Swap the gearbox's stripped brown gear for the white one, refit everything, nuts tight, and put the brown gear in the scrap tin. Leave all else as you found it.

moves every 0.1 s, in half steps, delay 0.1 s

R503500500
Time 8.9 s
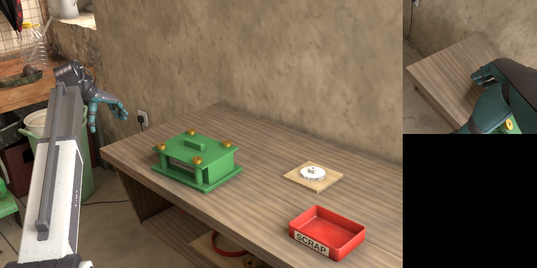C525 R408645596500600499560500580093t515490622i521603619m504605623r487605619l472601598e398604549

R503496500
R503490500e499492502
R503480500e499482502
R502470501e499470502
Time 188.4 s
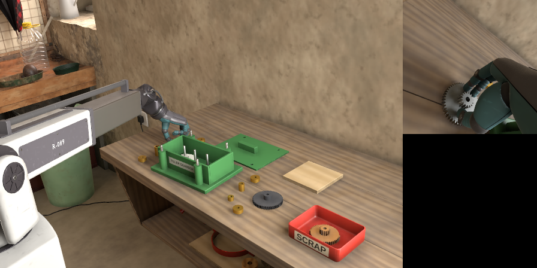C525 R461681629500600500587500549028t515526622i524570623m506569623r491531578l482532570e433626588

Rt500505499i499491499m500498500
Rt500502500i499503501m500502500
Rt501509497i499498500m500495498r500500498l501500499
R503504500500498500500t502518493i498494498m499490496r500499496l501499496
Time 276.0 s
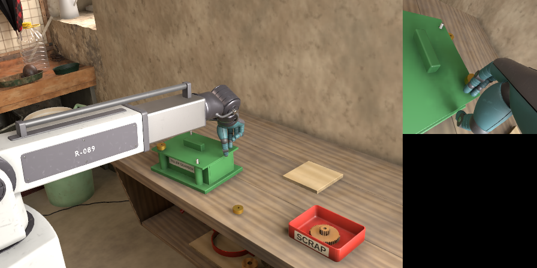C525 R505661566500600501514499599033t515522622i523568622m506571623r491531578l482533570e487609521

R468502513i501504500m501503500
R475502523i500503500m501505501
R487502534m501507501
R498502540m500508502
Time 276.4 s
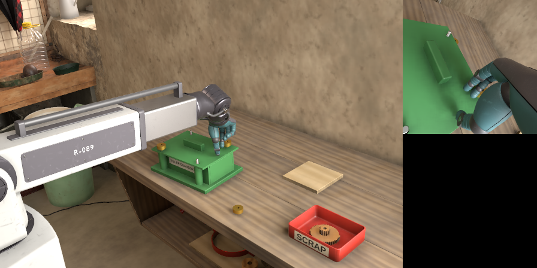C525 R499661569500600501514499599033t515522622i524572623m506568621r491531578l482533570e481609523

R516502534m500510502
R527502523m500509502
R534500518m499506501
R538500517
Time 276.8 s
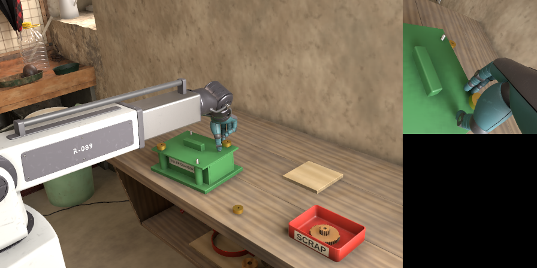C525 R501661576500600500513500599038t515522622i523573623m507578623r491531578l482533570e484609529

R525500511m499498500
Rm500496500
R502498501m500495499
hold
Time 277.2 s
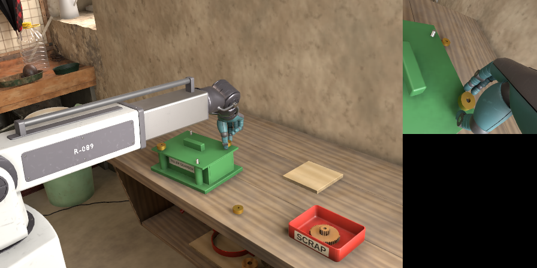C525 R506661578500600500514500599037t515522622i523573623m506575623r491531578l482533570e489609532

R503500500
R512500489
R522500480
R528500476
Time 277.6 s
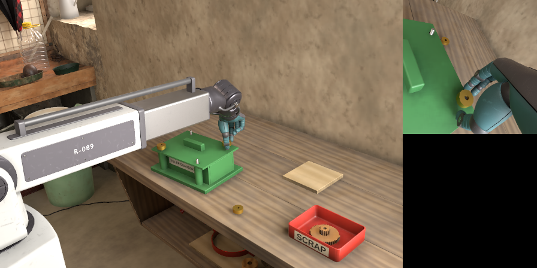C525 R507661576500600500514500599036t515522622i523573623m506573623r491531578l482533570e489609531

R525502477
R515502473
R503500469i500494499
R489500470i500492499
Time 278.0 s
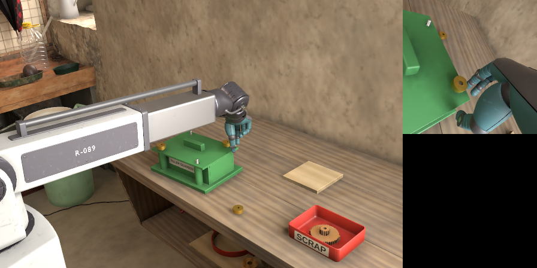C525 R511661571500600501514499599039t515522622i523578623m506573623r491531578l482533570e493609527

R475500474i500491499
R465500486i501493499
R463500497i502497500
R467500501i501501500
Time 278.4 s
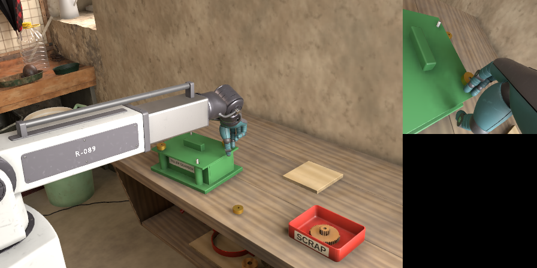C525 R506661567500600501514499599034t515522622i523569622m506573623r491531578l482533570e489609521

R468500504i500503501
R468502513i500504501m501502501
R475502523m501504502
R487502534m501506502
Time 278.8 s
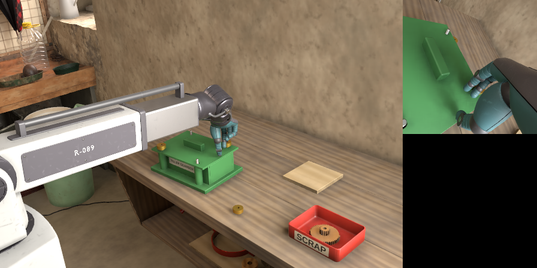C525 R500661568500600500514499599033t515522622i524572623m506568621r491531578l482533570e483609522

R499502538m501508502
R514502533m501511503
R528502526m500511503
R536502520m499508502
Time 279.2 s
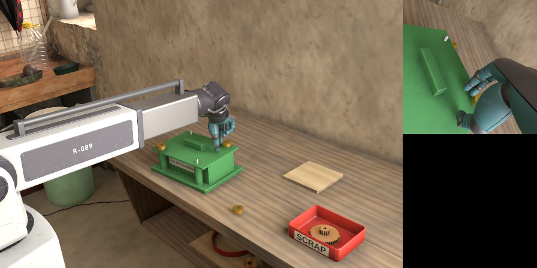C525 R499661575500600500513500599036t515522622i524573623m508574623r491531578l482533570e482609528

R538502517500498500500m499503500
R525502511500470500500m499497499
R510500503500434500500m500495499
R504500501500416500500m500495499
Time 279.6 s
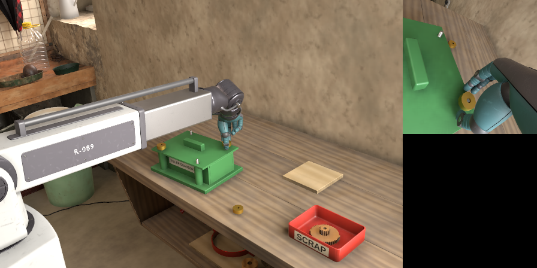C525 R506662578500600500497500600038t515522622i524573623m506577624r491531578l482533570e491609532

R502500501500412500500
R503498500500440500500
R501498498502476501500
hold
